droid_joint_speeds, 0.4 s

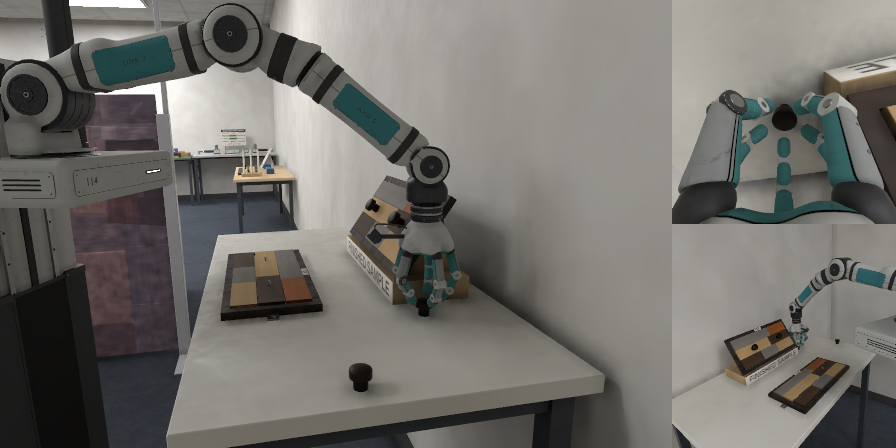R joints -10 69 60 0 51 -34, 733 121 43, 0 -1 -100, 71 70 0, 46, tips 0 -32 146, 29 -9 146, 18 25 146, -18 25 146, -28 -9 146. Torso joints 812. Base. Camera 723 -730 364, -18 96 -21, 98 18 -2

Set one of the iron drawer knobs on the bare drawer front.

[0.00, 0.07, -0.04, 0.00, -0.03, 0.00, 0.72, 0.000, 0.003, 0.001, 0.001, 0.000, 0.003, 0.000, -0.003, 0.003, -0.001, -0.001, 0.002, -0.001, -0.001, 0.002, 0.000, 0.000, 0.000, 0.000]
